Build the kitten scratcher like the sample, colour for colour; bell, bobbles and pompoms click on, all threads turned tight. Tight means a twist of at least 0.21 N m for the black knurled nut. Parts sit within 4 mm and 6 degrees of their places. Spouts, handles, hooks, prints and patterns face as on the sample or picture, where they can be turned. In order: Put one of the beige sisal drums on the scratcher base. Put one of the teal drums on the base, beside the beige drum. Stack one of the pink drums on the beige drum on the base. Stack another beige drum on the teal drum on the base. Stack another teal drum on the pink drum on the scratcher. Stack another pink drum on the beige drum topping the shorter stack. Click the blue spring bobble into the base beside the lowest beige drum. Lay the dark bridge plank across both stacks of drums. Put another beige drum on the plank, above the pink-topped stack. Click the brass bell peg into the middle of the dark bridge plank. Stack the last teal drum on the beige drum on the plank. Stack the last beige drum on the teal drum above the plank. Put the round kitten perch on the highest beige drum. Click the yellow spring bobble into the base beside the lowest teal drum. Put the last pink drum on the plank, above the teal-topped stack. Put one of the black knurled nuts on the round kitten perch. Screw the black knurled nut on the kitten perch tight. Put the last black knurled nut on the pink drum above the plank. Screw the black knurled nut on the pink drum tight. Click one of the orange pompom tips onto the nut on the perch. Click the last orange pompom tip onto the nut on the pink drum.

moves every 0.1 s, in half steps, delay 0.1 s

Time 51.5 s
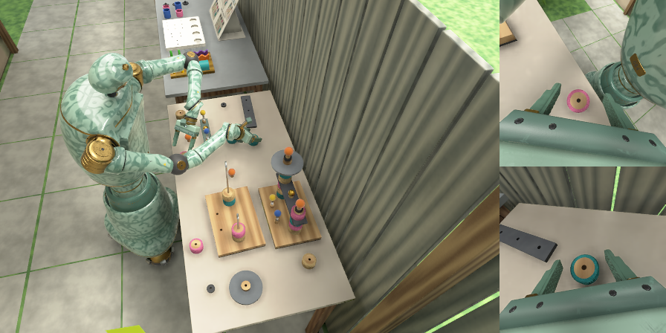C552 R506814547558565550565501424078e421775471 L415802516469576443412500548078e421747617

R498532500
hold
R500502500
hold
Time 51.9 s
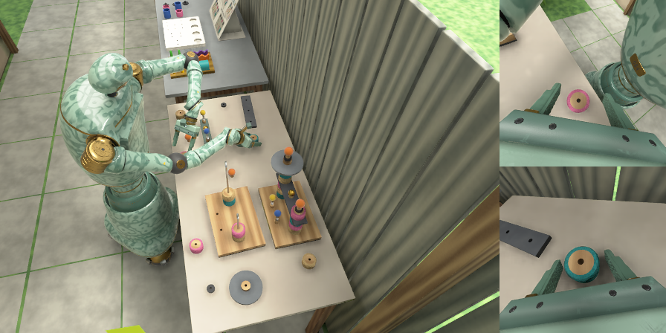C552 R505821547558565550565500424078e419776473 L415802516469576443412500548078e421747617

R498498500500502500464
hold
R500500500500500500500
hold
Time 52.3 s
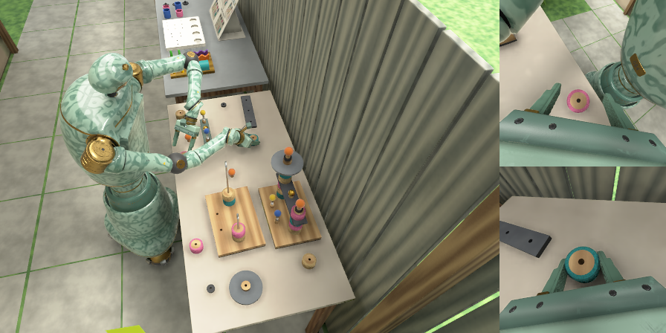C552 R505821548558565549564500424054e419776473 L415802516469576443412500548078e421747617

hold
hold
R498476500
R498452496e511498477
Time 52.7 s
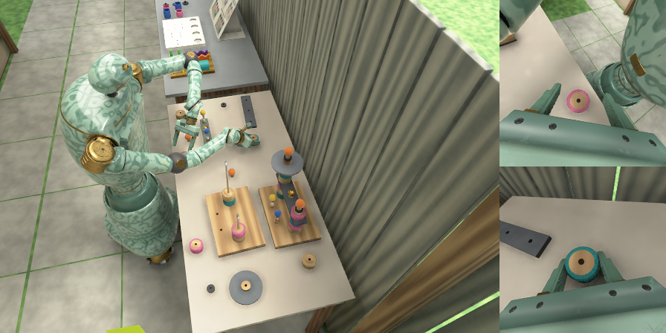C552 R505820548558565549565500424054e419776474 L415802516469576443412500548078e421747617

R499430478500504500500
R500422456500508500500
R500426430500514500500
R501434412500518500500
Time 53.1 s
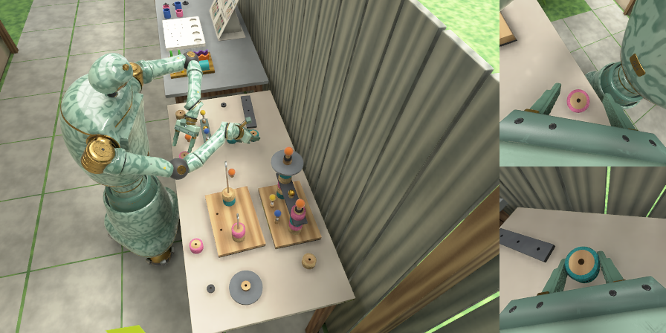C552 R506806542560565547562500421054e421776466 L415802516469576443412500548078e421747617

R501436402500520500500
R501440404500520500500
R499440404500520500500
R501440404500518500500e501498444
